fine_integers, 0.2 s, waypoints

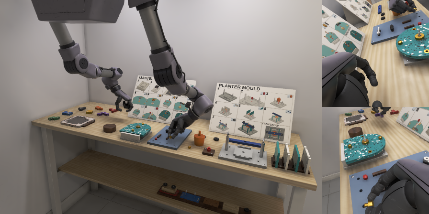R 292 -267 49, -62 20 -76, 53 82 -21, 2, tips 15 33 124, 21 57 126, 5 44 64, -12 42 57, -27 39 52. L 437 109 75, -19 -3 -98, -39 92 4, 14, tips 15 -26 108, 23 -66 109, 5 -44 74, -11 -40 66, -27 -38 59. Base. Camera -694 -642 511, 88 39 -28, 41 -91 2
29238,-26712,4867,-7712,-23094,46,225,1504,3325,12434,2127,5670,12576,500,4429,6420,-1165,4185,5740,-2748,3902,5205,43734,10870,7547,5873,-28871,-71,1382,1517,-2617,10836,2267,-6647,10949,500,-4351,7410,-1127,-3971,6619,-2707,-3771,5938,0,0,0

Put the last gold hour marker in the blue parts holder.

27945,-28607,5772,-9652,-21956,2943,0,1673,4261,12153,2025,4793,12261,500,4497,6365,-1169,4234,5649,-2737,3953,5220,43782,10879,7535,5845,-28773,7,1395,1523,-2597,10838,2219,-6658,10944,500,-4352,7421,-1159,-4022,6553,-2745,-3688,5847,-11,11,-4
